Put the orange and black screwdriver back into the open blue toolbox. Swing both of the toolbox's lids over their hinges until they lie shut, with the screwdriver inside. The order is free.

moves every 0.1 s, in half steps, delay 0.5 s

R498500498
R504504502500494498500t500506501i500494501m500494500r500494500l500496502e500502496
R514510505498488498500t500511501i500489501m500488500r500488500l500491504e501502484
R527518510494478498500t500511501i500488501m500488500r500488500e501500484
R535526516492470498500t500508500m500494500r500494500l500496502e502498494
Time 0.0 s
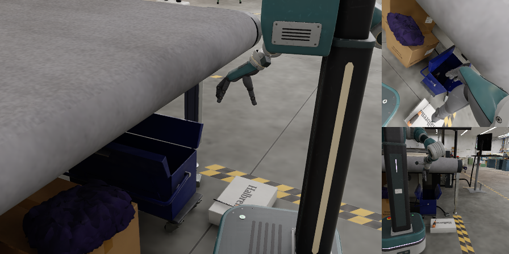C527 R538636575500600500402500520096t515488623i521606624m504606625r487607622l472604602e639568553

R539528520494466496500t500514501i500494501m500497500r500495500l501496502e501496512
R537530520494464496500t500502500i500499500m500498500r500498500l501495502e500496530
R535532518496462496500t500504500i500495500m500492500r500493500l501490503e496500538
R529536518498464496500t500502499i500492499m500488500r500490500l500491502e490510537
R523538519500464496500t500503500i500491500m500494500r500495500e484520531
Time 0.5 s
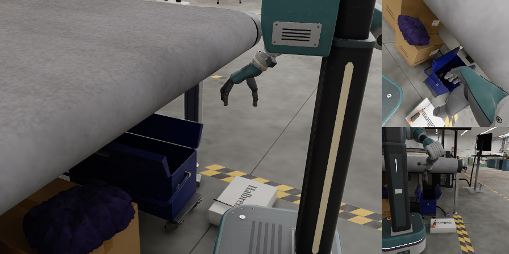C527 R543639576501600497400502509080t515499624i521594626m504595625r488595622l472596606e640568551

R519542521500464496500t500504500i500497500m500495500r500495500e480528527
R515544521502464496500i500499500m500499500e475536524
R511546519504464496500t501514499i500494499m500496499e473540520
R507548520506464498500t500501500i500499500m500499500e473534524
R505550520508464500500t500508500i500495500m500497500e474524536
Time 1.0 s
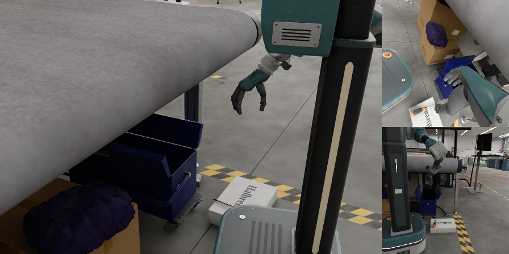C527 R552648582506600494403505476062t515508624i521585626m504584625r488585622l473585609e639568557

R503550520508464500500t499496500i500502500m500500501e475518544
R503550520506464500500e473516544
R501548518506464500500m500501500
R501546518506466502500t500498500
R503538516506472502500
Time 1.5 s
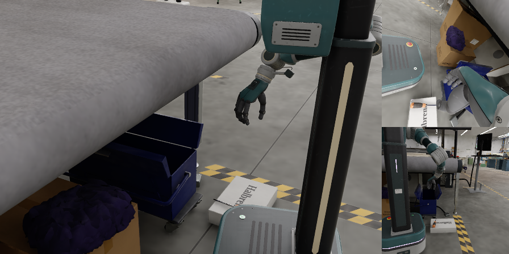C527 R556660587510600500416508446050t516515624i521580625m504581625r488582622l473584610e633577563

R503526510504482502500
R500514504502490500500
hold
hold
hold
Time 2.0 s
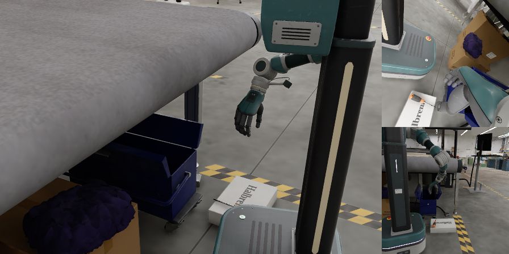C527 R557673593508599508437511423053t515513624i521581625m504581625r488582622l473584610e626581574

hold
hold
R498500498
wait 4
R500508498e500510500
R500518498e500520500
R498526500e500528500
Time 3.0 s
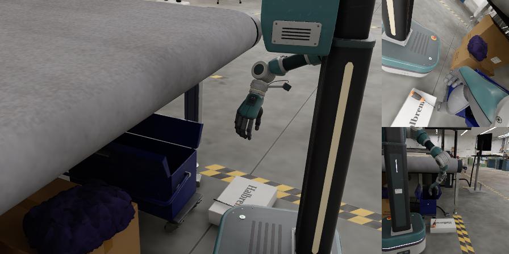C527 R557676594507599510443512419053t515513624i521581625m504581625r488582622l473584610e624583576

R498532500e500534500
R500540500e500542500
R500548498e498546500
R500552498e496548500
R498550500e496546500
R498544500e498544500
R500540500e500542500
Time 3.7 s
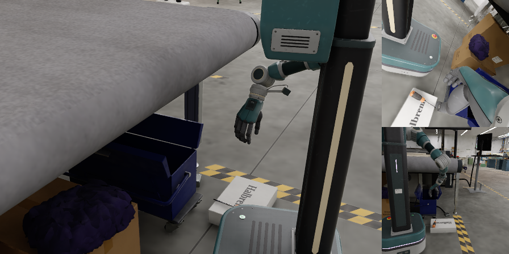C527 R557681594507599510443512419053t515513624i521581625m504581625r488582622l473584610e624588576

R500540498e500542500
R500538498e500540500
R498538498e500540502
R500540500e500542502
R500544500e500544500
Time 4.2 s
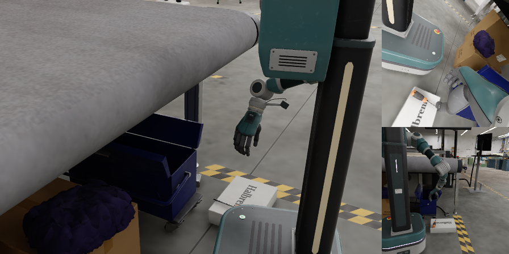C527 R557694594507599510443512419053t515513624i521581625m504581625r488582622l473584610e623600576

R500542500e500544500
R498544498e498544500
R498542500e498542500
R500540500e500540500
R500538500e502540500
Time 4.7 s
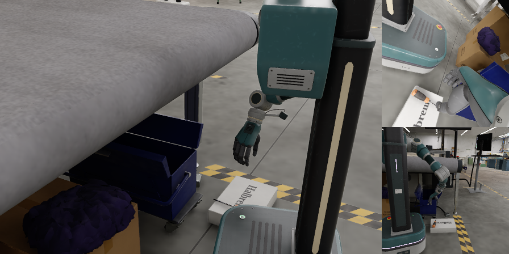C527 R557705594507599510443512419053t515513624i521581625m504581625r488582622l473584610e623611576

R500542498e500542500
R500540498e500542502
R500540500e500542502
R500542500e500544500
R498542500e500544500
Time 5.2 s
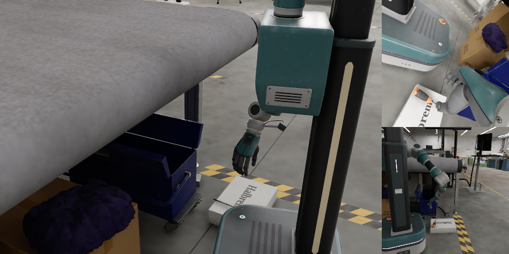C527 R557716594507599510443512419053t515513624i521581625m504581625r488582622l473584610e623622576

R498544500e498544500
R500540500e500542500
R500542498e500542500
R500542498e500542500
R498542500e498542500
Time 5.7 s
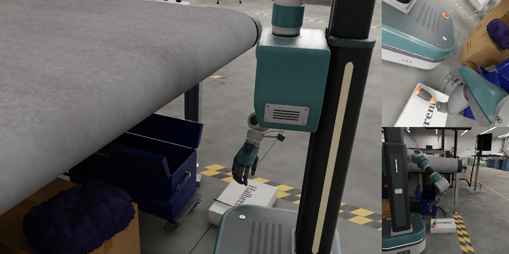C527 R558727594507599510443512419053t515513624i521581625m504581625r488582622l473584610e623633576

R500540500e500540500
R500536500e502540500
R500530500e504538502
R500522500e504530502
R500514500e502516502
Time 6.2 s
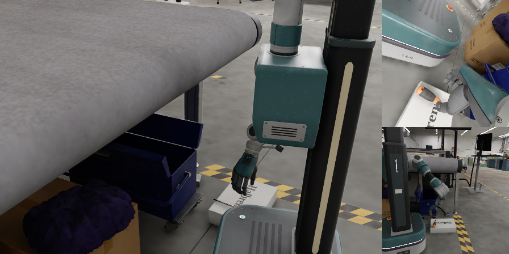C527 R557739594507599510443512419053t515513624i521581625m504581625r488582622l473584610e623645576

hold
hold
hold
hold
R502528502500502500500t500503500i500497500m500497500r500497500l500498500
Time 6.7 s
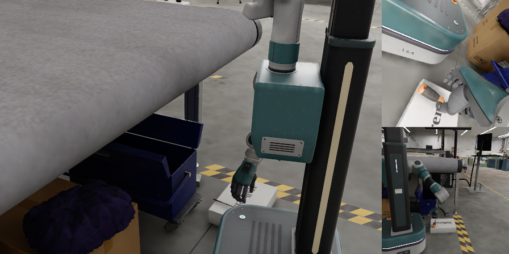C527 R557747594507599510443512419053t515513624i521581625m504581625r488582622l473584610e624655576

R502554504t501509500i500496500m500498500r500496500l500496500
R502564504500502500500t500502500i500498500m500498500r500498500l500500499
R502558504502502500500t500509499i500495500m500497500r500499500l500499500
R502548502t500498500i500500501m500499500l500499500
R502538502t500501500i500498500m500498500r500497500l500497500
R500532502t500504500i500494500m500493500r500492500l500492500
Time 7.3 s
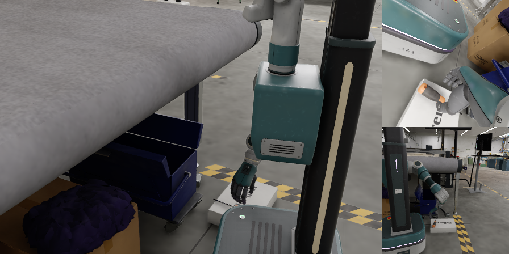C527 R558750594507599510442512419052t515513624i521580625m504581625r488581622l473584610e623656576

R500528500t500511500i500488500m500488500r500488500l500489500
R500516498t500501500i500498500m500498500r500494500l500493500
Rt501510498i500495499m500499499r500496500l500496500
Rt503527491i500488496m500497498
Rt505541482i499478492m500490496
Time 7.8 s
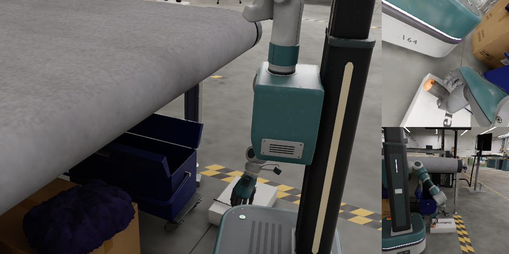C527 R558764595507599510441513420043t515519624i521577626m504577625r488578622l472580609e617663575

R500498500t505540482i499477492m500490497r500499500l500499500
R500482500t504539482i499473491m500487496r500492498l500497500
R498462500500502500500
R490444499502504500500i499472490
R484434497502504498500t504540481m501488496r501493498
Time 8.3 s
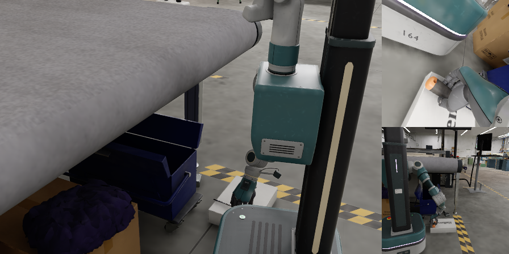C527 R559768595507599510441513420029t515526624i521570625m504570625r488568622l472570609e615665575

R480436495504506498500
R478448495504506498500e514488497
R486470497
hold
R500498500
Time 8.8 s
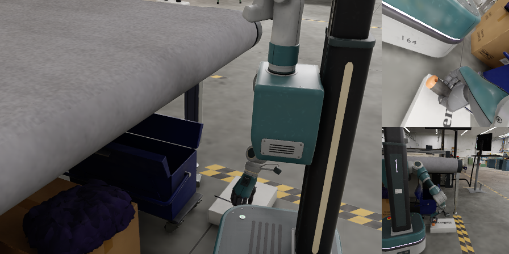C527 R558761595508599511440513421027t516527624i520570625m503569625r487566622l472567609e619661575

hold
hold
Rt502540481
hold
R498500502
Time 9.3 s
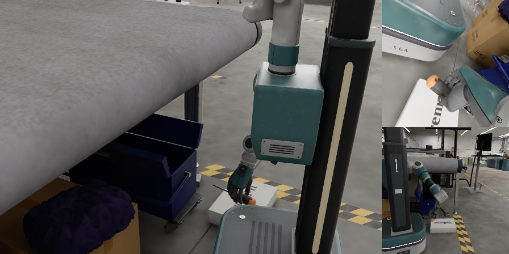C527 R554750594510599512438515423027t516527624i519570625m504569625r487565622l472567609e622658575

hold
R500500500
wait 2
R488478493502506504500t501540481
R473454486504512506500
R460432476505518510500
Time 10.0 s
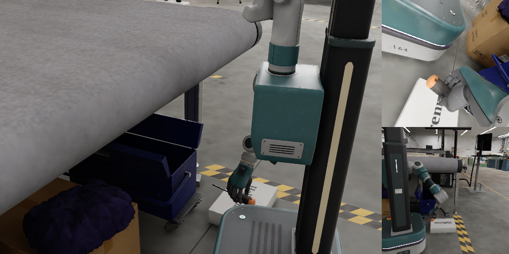C527 R554751594509599512438515423027t516527624i519570625m504569625r487565622l472567609e622658576

R454420471505520510500
R450412469507522512500
R448410469507524512500e511502457
R444412473507524510500e500514462
R438416476504522508500e488524473
R431422484504520508500t500540481
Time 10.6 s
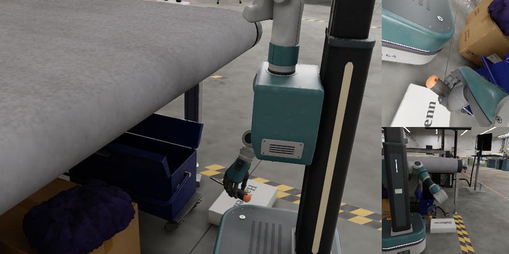C527 R547740591506599514430514430027t516527624i519570625m504569625r487566622l472567609e625656572

R421430493502520506500
R412442503498516504500
R407452516494512502500e413558549
R403466526492508500500e399552560
R402480534490506499500e394540567
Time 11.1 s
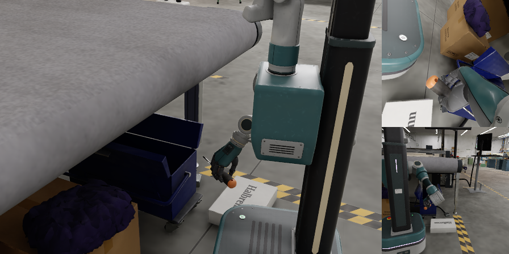C527 R532717584501598518416510447027t516527624i519570625m504569625r487566622l472567609e626658563

R402490542488504497500e392528567
R403498548486500497500e392518563
R403504550486498497500e391510557
R405508550486498497500e393502549
R407520548490498497500e396498536
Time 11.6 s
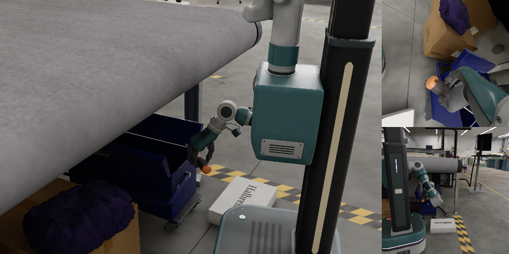C527 R508705588501599514410507457027t514527624i519570625m504569625r487566622l472567609e607671573

R413534545494498494500
R422554541500498492500i501474491
R434572534504498492500
R449586525509498491500
R461594518513498491500
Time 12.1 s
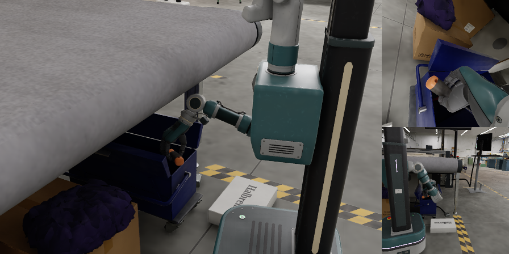C527 R483706601505600501410505456027t514527624i519570625m504569625r487566622l472567609e578676589

R469598516514498493500
R475598512512498493500
R484590507510498495500
R492580502510500497500
R498566500
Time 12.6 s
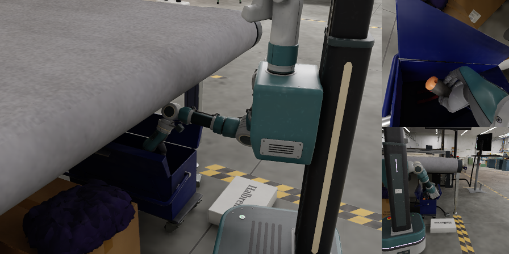C527 R465724610514599502412513454027t513527624i521569625m504569625r487567622l472567609e555674594

R500554498504500500500t504540481i499476491m501488495r500492497
R500540498
R500530498
R500516498
hold
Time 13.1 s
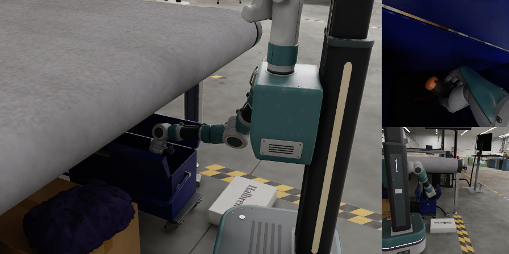C527 R461748613520597510413522455027t513527624i521569625m504569625r487568622l472567609e543674590

R500498500
hold
hold
R500502500
R500506500
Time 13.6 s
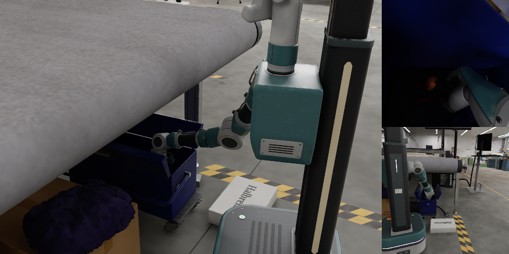C527 R461757613520597511414523455027t513527624i521569625m504569625r487567622l472567609e538674588

R500508500t505540481
R500508500
R500510500
R500510498
R502496500
R502494500m500489496r501495499
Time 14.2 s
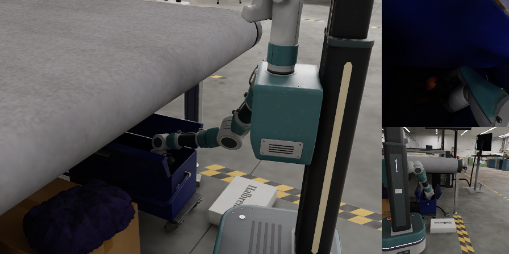C527 R461758613520597511414523455027t513527624i521569625m504569625r487567622l472567609e537673587

hold
hold
hold
hold
R500498500500500500500t502533487i499480494m500491497r500495498
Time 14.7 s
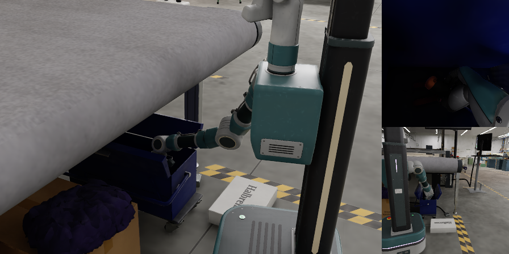C527 R461759613520597511413523455027t515527624i521569625m505568624r487566621l472567609e536673587

Rt500514496i500492498m500496499r500498499
Rt500499500i500501500m500501500r500501500
Rt500499500i500501500l500502500
Rt500499500i500502500m500502500r500502500l500503500
Rt500499500i500502500m500503500r500503500l500504500
Rt500496499i500505500m500505500r500507500l500506500
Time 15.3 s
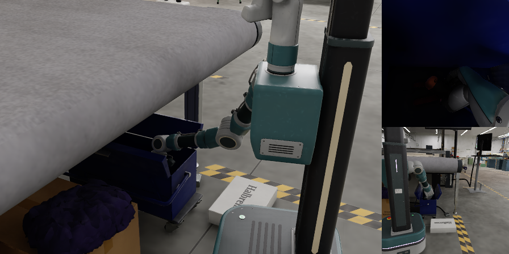C527 R461759613520597511414523455027t515527624i521569625m504569624r488566621l472567609e536673587

Rt500492500i500506500m500505500r500507500l500508500
Rt500495500i500504500m500503500
Ri499500500
R500496498t500498500i500501500m500502500r500503500l500504500
R500474498t500493500i500507500m500508500r500509500l501508500
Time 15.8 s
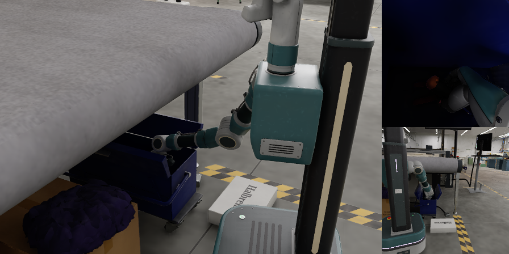C527 R461759613520597511414523455033t515523624i521572625m504571625r487569621l472570609e536673587

R500446498498498502500t500492500i500508500l501506500
R502416500496494506500m500506500r500506500l501505500
R504398504495494510500t500499500i500501500m500501500r500501500l500501500
R511390513495494516500t500495500i500505500m500505500r500505500l500506499
R515390521495494520500t500490500i500510500m500510500r500510500l499509497
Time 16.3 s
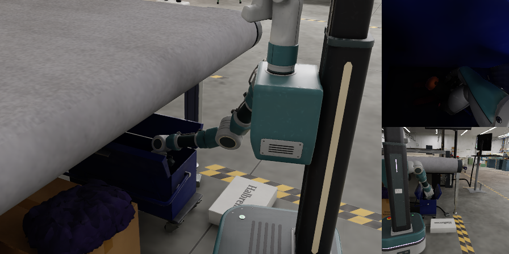C527 R461759613520597511414523455044t515517624i521576625m504576625r487576621l472578609e536673587

R520392531493494522500t500488500i500512500m500512500r500512500l500510497
R522394539494496526500l500506498
R523396545494498528500
R523398547494498528500l500501500
R519400551494500528500e527488516
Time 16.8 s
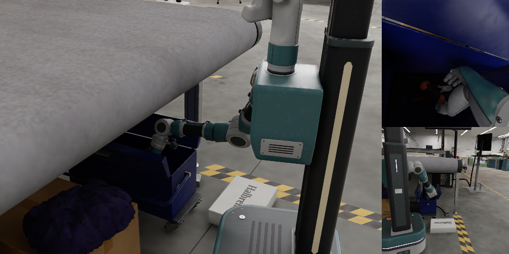C527 R461738614512599509414515451060t515509624i521584625m504584625r487585622l473587609e548674592

R515402553496502528500
R509404558496504528500
R506406562496506528500
R506416570498508526500
R509432580501510524500
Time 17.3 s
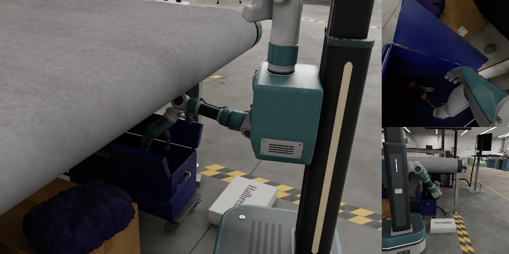C527 R466710624488599504415492448084t515497624i521596625m504596625r487597622l472597606e561670599

R511464589505514516500
R510494598507516510500
R500526592506516506500
R488548575504516504500
R481546543502514502500
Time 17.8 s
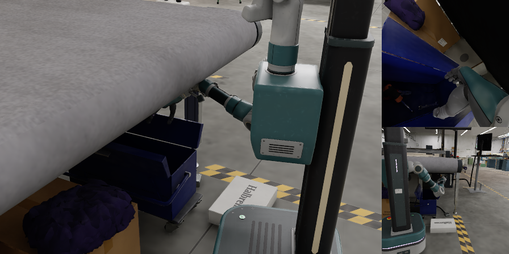C527 R467685640463593502418468453084t515497624i521596625m504596625r487597622l473596607e564666604

R479532509500508502500
R476512475
R475496453500498498500
R474484441500494496500
R474478439498490496500
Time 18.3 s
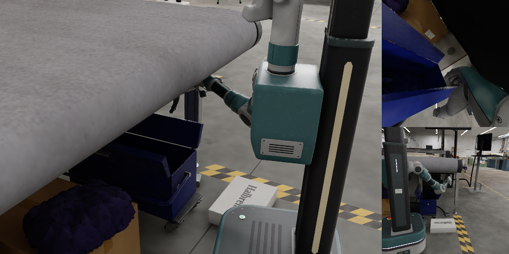C527 R468686664455589511416462462084t515497624i521596625m504596625r487597622l473596607e558662608

R474484437496488494500t505504501
R472494436496488494500t506505502
R470506434496488494500t507505502
R472510434494486494500t507506502
R476518439494486492500
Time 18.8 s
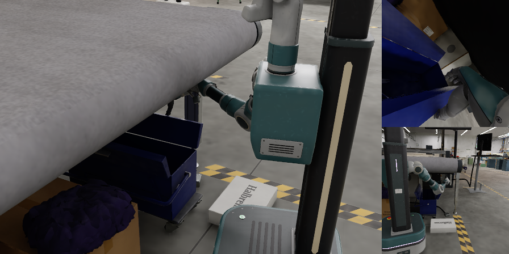C527 R462689659456589511415462464087t511494623i521596625m504596625r487597622l473596607e556664606

R477526443496488492500t506505501
R479534445496488494500
R481540449496488496500t503500500
R486538461498492498500t501498500
R488534471500496498500t499497499
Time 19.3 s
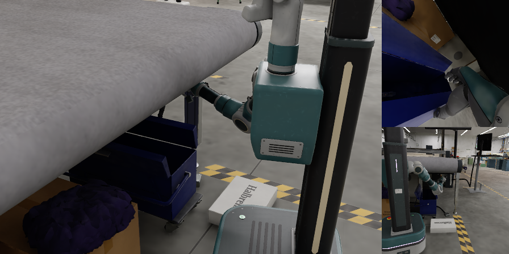C527 R454687643460592504417466455085t514496624i521596625m504596625r487597622l473596607e553665604

R493526482t497497499
R495520488t496498499
R498516492
R498516492
R498510494
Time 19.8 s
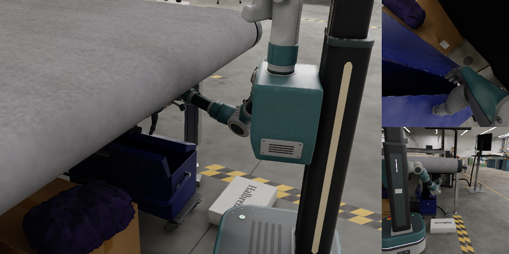C527 R449696630465594497421469448080t519501625i521596625m504596625r487597622l473596607e549668601

R500510496
hold
Rt501501501
R502508496
R501496480498494500500t501501501
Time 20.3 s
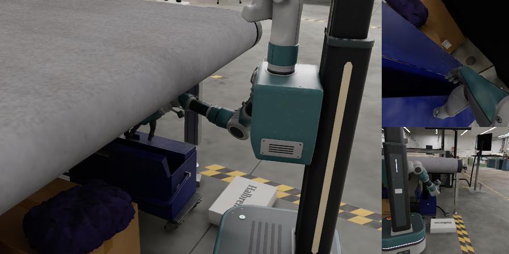C527 R447702627465594497421469447084t515497624i521596625m504596625r487597622l473596607e548669598

R502480460496488500500
R500456438496482500500t503502500
R500440426498478498500t501500500
R493442420500478494500e480496497
R485452419500478494500t499499500
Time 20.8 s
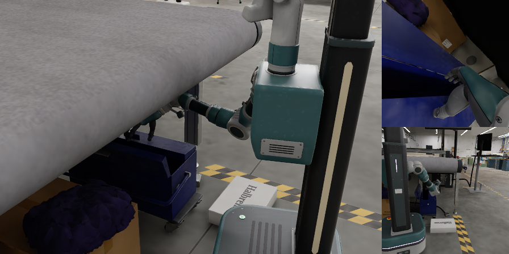C527 R447702627466594498420470447084t514497624i521596625m504596625r487597622l473596607e548669598

R477472413502476492500
R472494409505476490500
R471522420507476488500
R476546435507480488500
R486548465505484490500
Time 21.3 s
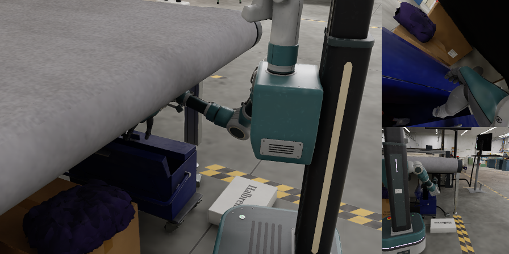C527 R447692611470595491429472436084t516497625i521596625m504596625r487597622l473596607e547669598

R500534492504490492500
R511514521502494496500
R521498543502498498500
R523484555504498496500
R525480557504498492500
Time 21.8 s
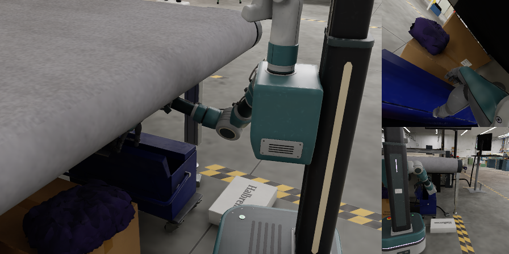C527 R440693590481598491441481421084t515497625i521596625m504596625r487597622l473596607e536668595

R526484561503498490500
R526492563505498488500i500497501l499497502
R528502564507498486500i499496501m500500501r500497501
R528510562507498484500i499496501m500498501l498496502
R525512557505498484500i500499500r500496501l498496502
